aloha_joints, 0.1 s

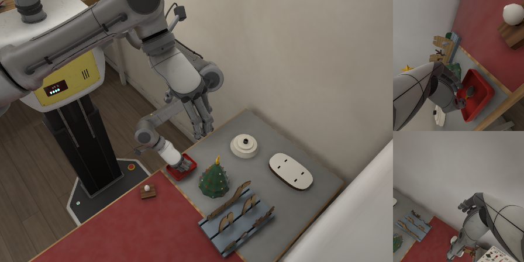R joints 114 29 -64 73 -103 95 -113, 611 105 650, 0 0 -100, 100 0 0, 104, tips 9 -10 133, 25 112 135, 7 113 135, -11 113 131. L joints 46 43 -115 120 -1 -103 101, 410 242 50, 3 54 -84, -100 5 0, 26, tips 15 -30 134, 25 -71 136, 6 -72 135, -11 -72 132. Torso joints 890. Base. Camera 928 -168 1111, -45 43 -78, 67 74 2
[0.806, 0.754, -2.008, 2.092, -0.010, -1.805, 1.761, 0.25, 0.015, -0.030, 0.134, 0.025, -0.071, 0.136, 0.006, -0.072, 0.135, -0.011, -0.072, 0.132, 1.984, 0.505, -1.124, 1.276, -1.804, 1.661, -1.972, 1.00, 0.009, -0.010, 0.133, 0.025, 0.112, 0.135, 0.007, 0.113, 0.135, -0.011, 0.113, 0.131, 0.890, 0.000, 0.000, 0.000]

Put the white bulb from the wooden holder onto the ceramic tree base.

[0.820, 0.772, -1.978, 2.164, 0.008, -1.834, 1.769, 0.32, 0.014, -0.026, 0.134, 0.025, -0.075, 0.136, 0.006, -0.075, 0.135, -0.011, -0.076, 0.132, 1.983, 0.505, -1.124, 1.278, -1.804, 1.661, -1.971, 1.00, 0.009, -0.010, 0.133, 0.025, 0.112, 0.135, 0.007, 0.113, 0.135, -0.011, 0.113, 0.131, 0.891, 0.000, 0.000, 0.000]
